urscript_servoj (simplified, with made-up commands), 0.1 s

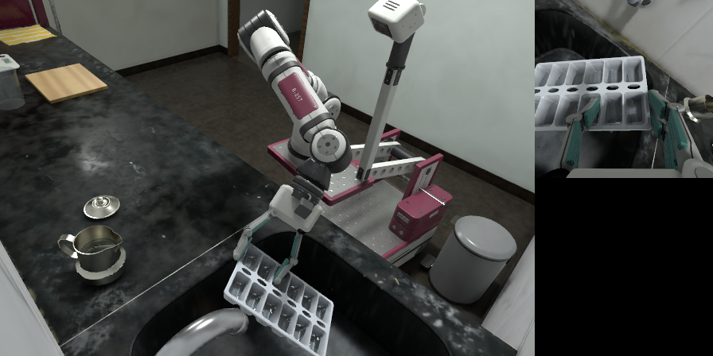R joints -4 43 68 98 -97 62 -119, 874 430 113, 74 18 -65, 54 -74 41, 73. Torso joints 235. Camera 1136 762 659, -48 -61 -63, -82 57 7
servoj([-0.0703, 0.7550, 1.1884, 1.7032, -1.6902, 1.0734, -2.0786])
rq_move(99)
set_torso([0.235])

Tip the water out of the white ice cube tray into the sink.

servoj([-0.1718, 0.7528, 1.1223, 1.6880, -1.7973, 1.1535, -2.1753])
rq_move(118)
